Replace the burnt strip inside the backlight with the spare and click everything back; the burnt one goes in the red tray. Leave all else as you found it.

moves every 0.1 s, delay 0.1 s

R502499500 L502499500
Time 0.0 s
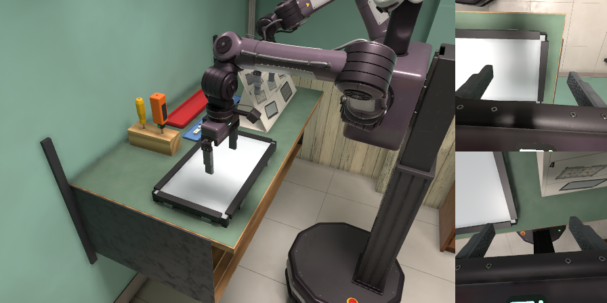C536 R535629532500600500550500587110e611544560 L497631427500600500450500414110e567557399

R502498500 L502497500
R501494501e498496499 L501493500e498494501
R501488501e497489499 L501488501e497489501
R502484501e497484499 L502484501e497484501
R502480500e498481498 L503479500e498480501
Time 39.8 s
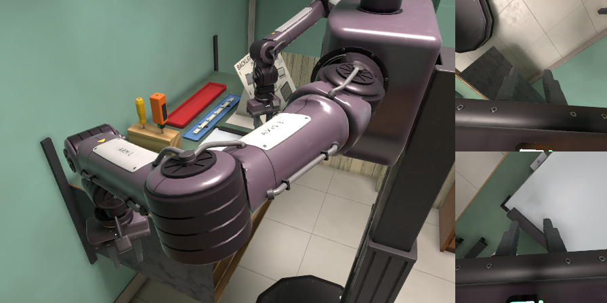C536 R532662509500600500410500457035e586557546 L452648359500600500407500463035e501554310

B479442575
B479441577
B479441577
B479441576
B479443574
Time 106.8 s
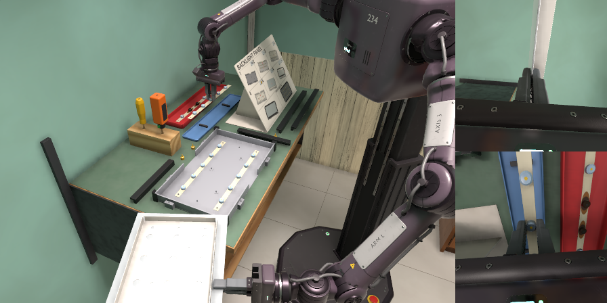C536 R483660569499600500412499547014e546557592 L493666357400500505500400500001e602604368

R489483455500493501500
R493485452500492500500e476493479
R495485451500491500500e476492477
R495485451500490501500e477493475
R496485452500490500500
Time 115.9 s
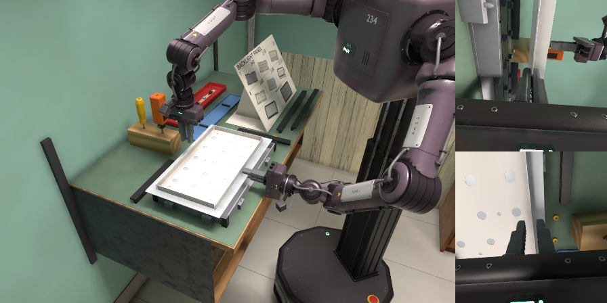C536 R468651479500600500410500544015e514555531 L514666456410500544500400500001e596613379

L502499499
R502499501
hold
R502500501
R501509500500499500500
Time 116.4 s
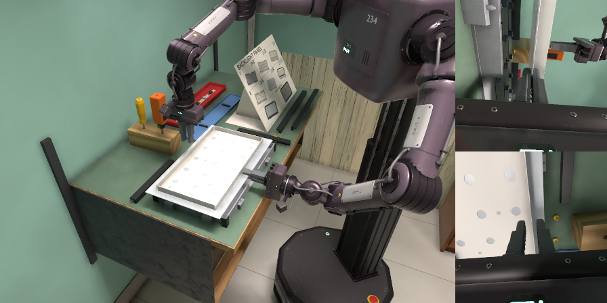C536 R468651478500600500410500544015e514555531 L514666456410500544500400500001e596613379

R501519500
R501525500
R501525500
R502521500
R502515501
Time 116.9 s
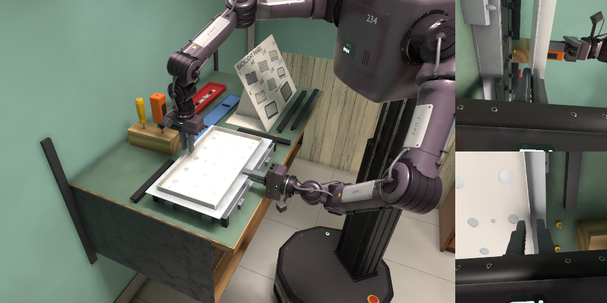C536 R468660478500600500410500543015e514561528 L514666456410500544500400500001e596613379

R501508501
hold
hold
R502498500500500500485
hold
hold
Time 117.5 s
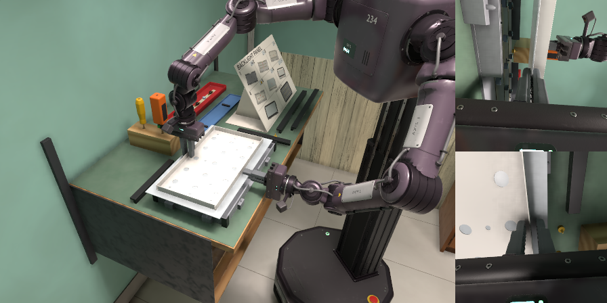C536 R468666478500600500410500543015e514564527 L514666456410500544500400500001e596613379

hold
hold
hold
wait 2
R501493501
R501487501
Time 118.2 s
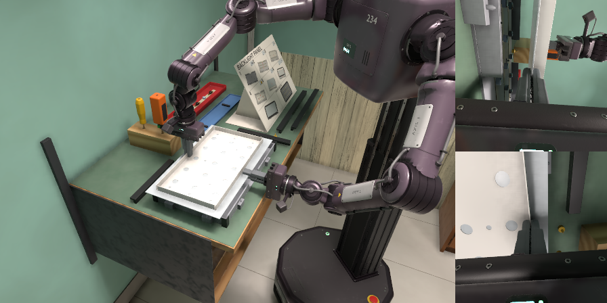C536 R468666478500600500410500543000e514564527 L514666456410500544500400500001e596613379

R502484501
R503485501 L500499499
R503490504 L496499491e495495497
R505497507 L491498482
R506499510e501496508 L486498471
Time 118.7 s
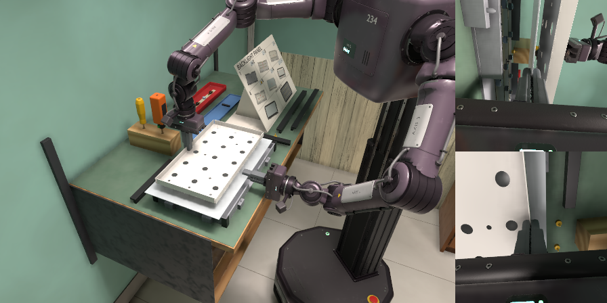C536 R468659479500600500410500543000e514560530 L513666455410500544500400500001e596612379

R507499512 L483499463
R508499513 L483498460
R508499513 L485499459500498501500
R507499511 L487498457500497501500
R506499508 L488498457500496501500
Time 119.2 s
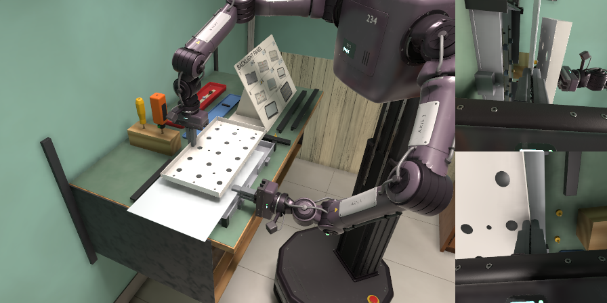C536 R471659485500600500410500543000e514558538 L504666435410500543500400500001e596606372

L490498456500495501500e502493494
L492499455500494501500
L493498455500493501500
L496499455500492501500
L497498455500492501500
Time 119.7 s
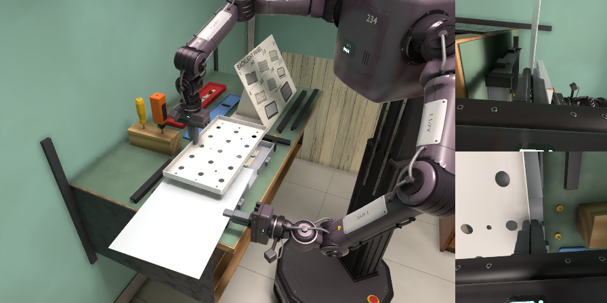C536 R473659487500600500410500543000e514558540 L498666412407500535500400500001e599603368

L496498455500493501500
L496498454500493501500e500499500
L496498455501492501500
L495497456500492501500
L496498456500493501500
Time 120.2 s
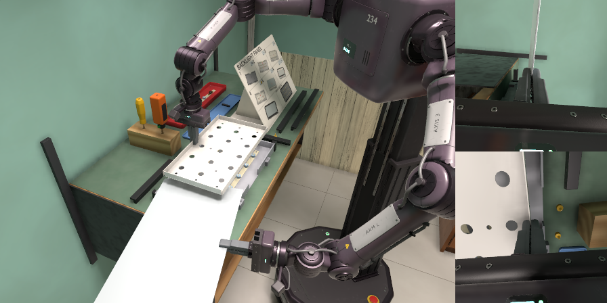C536 R473659487500600500410500543000e514558540 L495666383402500520500400500001e602602366

L497498455500493501500
L497498457500493501500
L498498467500494501500
R501501502 L499498478500496501500
R501508502 L500497489
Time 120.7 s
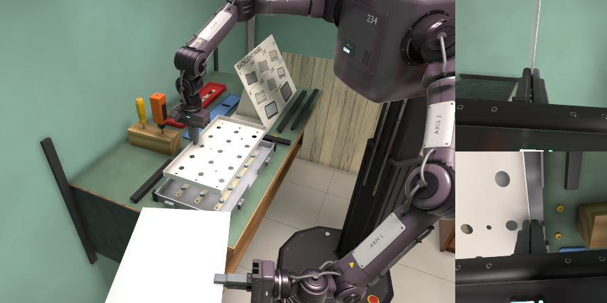C536 R473659487500600500410500543000e514558540 L493667360400500507500400500001e602604368

R501517502 L501497497499499501500
R501526501
R502531501
R502526501
R501518501
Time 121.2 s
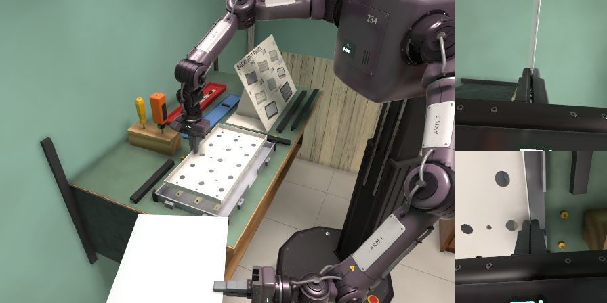C536 R473670487500600500410500543000e515565537 L493667356400500505500400500001e602605368

R501509502 L501497502
hold
hold
hold
hold
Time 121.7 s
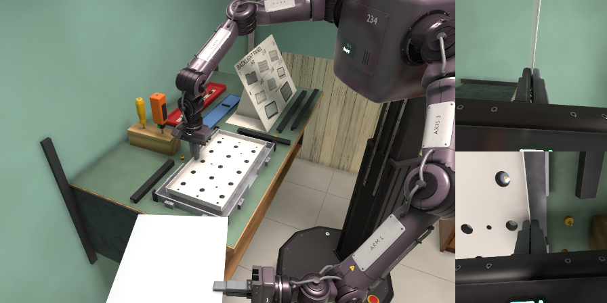C536 R473676487500600500410500543000e515568536 L493667357400500505500400500001e602605368

hold
L501497502
L500496503
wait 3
R500504501500501500500
R500509501
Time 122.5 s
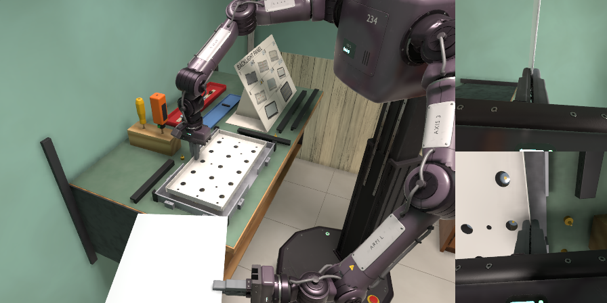C536 R473676487500600500410500543000e515568536 L493666357400500505500400500001e602604368

R501511502
R502509502499500500500
R502505502
hold
hold
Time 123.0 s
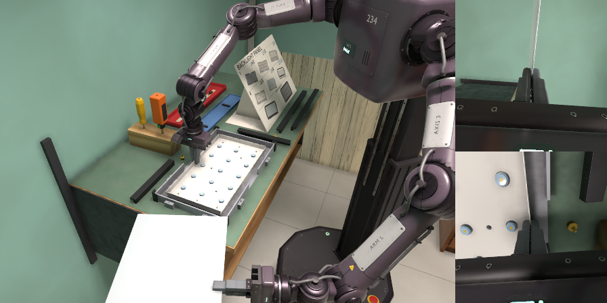C536 R472681487500600500410500544000e515571534 L493666357400500505500400500001e602604368

R501499501500500500516
hold
hold
hold
hold
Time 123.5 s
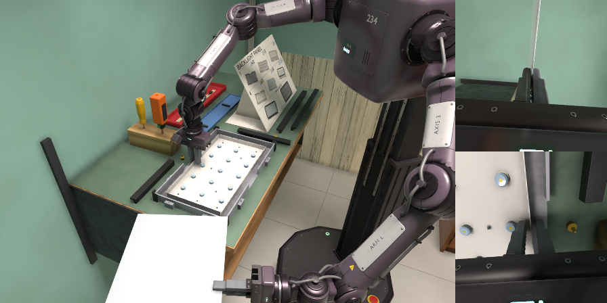C536 R472681487500600500410500544016e515571534 L493666357400500505500400500001e602604368

hold
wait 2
R501488501500500500510
R501476502e497485502
R501468503500502500500
R502466504500504500500
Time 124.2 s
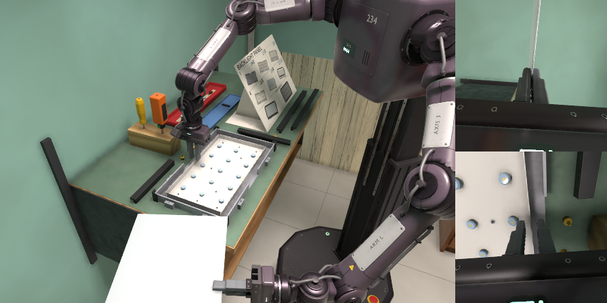C536 R472674487500600500410500544023e515567535 L493666357400500505500400500001e602604368

R501473505500507500500
R500484507500510500500
R499491509500514500500
R499494511500517500500
R500497511500518500500
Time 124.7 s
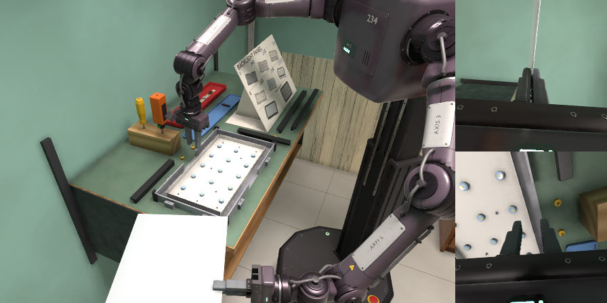C536 R472663490500600500421500561026e515562542 L493666357400500505500400500001e602604368

R500499512500518500500
R499499512500518500500
R499500511500518500500
R499499511499518500500e500500503
R500499511500518500500e501500503
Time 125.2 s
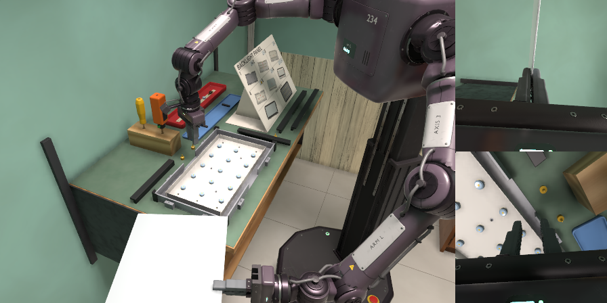C536 R471663496500600500447500585026e516563546 L493666357400500505500400500001e602604368

R499499511500518500500
R499500511500518500500
R499500512500518500500
R500499512500518500500
R500499511500518500500
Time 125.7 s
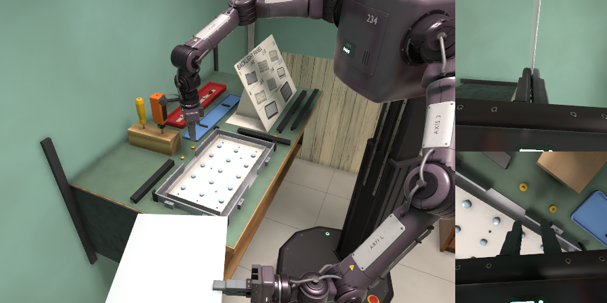C536 R469663502500600500480500598026e517564550 L493666357400500505500400500001e602604368

R499499510500518500500
R499500512500518500500
R499499512500518501500
R499499511500517501500
R500500511500517500500
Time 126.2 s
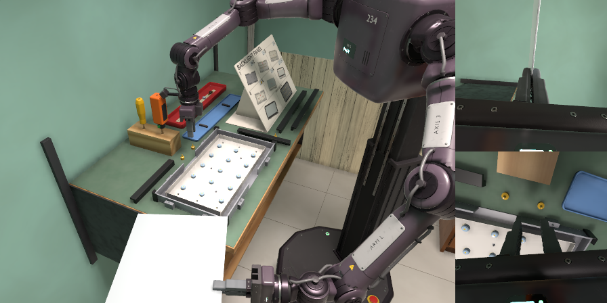C536 R468663508500600501515500599026e518566555 L493666357400500505500400500001e602604368

R500502511500518500500e500501500
R499503510500517500500
R499506508500512500500
R501509506500508500500
R501505503
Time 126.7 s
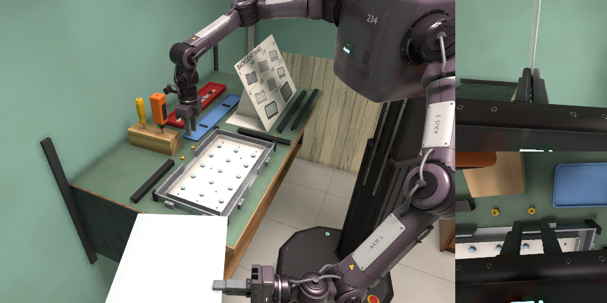C536 R467666512500600501542499591026e519567557 L493666357400500505500400500001e602604368

hold
hold
R502508500
R503518500499500500500
R502525500
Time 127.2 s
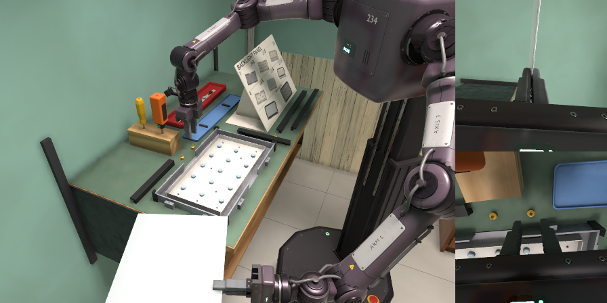C536 R468669513500600501544499590026e520569556 L493666357400500505500400500001e602604368

R501528500
R501524500
R502517501
R502508501 L502497501
hold
